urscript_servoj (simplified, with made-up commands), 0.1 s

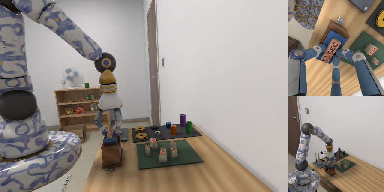R joints 66 10 66 132 -14 42 12, 379 -23 115, 4 0 -100, 100 -6 4, 21, tips 0 -36 146, 8 5 146, -9 5 146. Torso joints 481. Base. Camera 413 -584 340, 15 97 -18, 99 -16 -6
servoj([1.1481, 0.1716, 1.1457, 2.3043, -0.2379, 0.7409, 0.2182])
rq_move(217)
set_thumb([0.000, -0.036, 0.146])
set_index([0.008, 0.005, 0.146])
set_middle([-0.009, 0.005, 0.146])
set_torso([0.481])
set_base([0.000, 0.000, 0.0000])

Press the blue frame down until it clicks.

servoj([1.1201, 0.1975, 1.1204, 2.3226, -0.2803, 0.7076, 0.2567])
rq_move(221)
set_thumb([0.000, -0.032, 0.146])
set_index([0.008, 0.005, 0.147])
set_middle([-0.008, 0.006, 0.147])
set_torso([0.480])
set_base([0.000, 0.000, -0.0002])
